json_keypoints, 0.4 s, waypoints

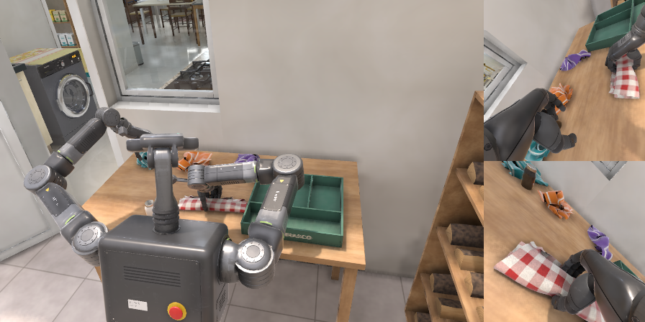R 513 44 777, 0 0 -100, 100 6 0, 47, tips 15 12 125, 21 75 126, 4 75 125, -12 78 122, -28 71 109. L 592 300 931, 0 0 -100, -71 71 0, 32, tips 15 -14 124, 15 -79 125, 6 -44 74, -9 -40 66, -21 -39 59. Base. Camera -451 -347 1605, 82 21 -53, 20 -98 -6
{"right": {"points": [513.0, 44.7, 896.6, 479.2, 42.5, 776.6, 546.5, 46.4, 776.5], "thumb": [14.9, 12.4, 124.5], "index": [20.9, 74.8, 125.7], "middle": [4.3, 74.9, 125.4], "ring": [-12.1, 78.5, 121.8], "little": [-27.7, 71.3, 109.0]}, "left": {"points": [592.1, 300.5, 1051.3, 573.5, 318.8, 931.3, 610.4, 281.8, 931.3], "thumb": [15.1, -14.4, 124.2], "index": [14.8, -79.3, 125.3], "middle": [6.3, -43.9, 74.4], "ring": [-9.5, -39.8, 65.7], "little": [-21.5, -38.9, 59.2]}, "base": [0.0, 0.0, 0.000]}

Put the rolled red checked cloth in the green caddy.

{"right": {"points": [513.0, 44.7, 896.5, 489.8, 43.1, 776.5, 535.6, 45.8, 776.4], "thumb": [15.1, 20.0, 124.6], "index": [20.9, 64.6, 125.8], "middle": [4.4, 67.4, 125.5], "ring": [-12.1, 70.5, 121.8], "little": [-27.8, 63.3, 109.0]}, "left": {"points": [592.0, 300.5, 1051.4, 573.3, 318.9, 931.4, 610.4, 281.8, 931.4], "thumb": [15.1, -14.4, 124.3], "index": [14.8, -79.7, 125.2], "middle": [6.4, -43.9, 74.6], "ring": [-9.5, -39.8, 65.1], "little": [-21.2, -38.9, 58.9]}, "base": [-0.1, 0.0, 0.000]}
